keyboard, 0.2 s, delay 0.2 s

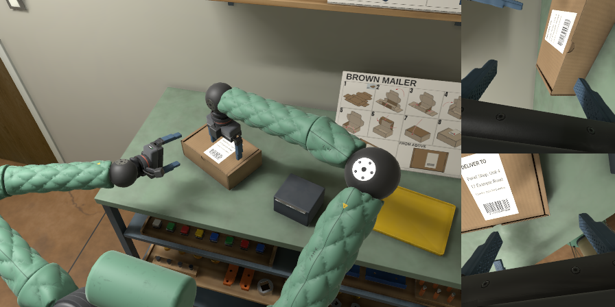R -84 982 960, 0 100 1, 69 0 -72, 110. L -255 1013 985, 70 26 67, -19 97 -18, 110. Base. Camera 2100, -5 73 69, 100 7 0

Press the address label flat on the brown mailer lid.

-
